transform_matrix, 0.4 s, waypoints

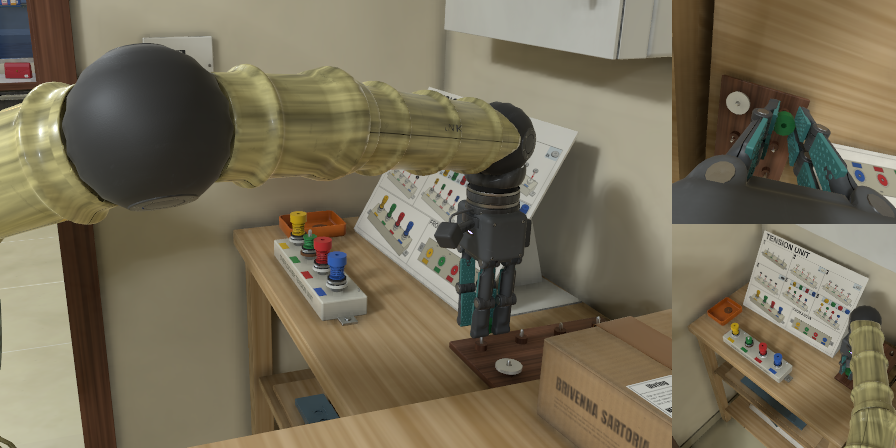R 847 13 17, 0 0 -100, -37 93 0, 23. Camera 700 -866 443, -5 94 -33, 100 5 0
matrix: -0.929 -0.369 0.000 0.847 -0.369 0.929 -0.001 0.013 0.001 -0.001 -1.000 0.017; gripper: 0.023

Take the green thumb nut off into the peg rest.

matrix: -0.928 -0.372 0.008 0.847 -0.372 0.928 0.008 0.013 -0.011 0.005 -1.000 0.013; gripper: 0.000
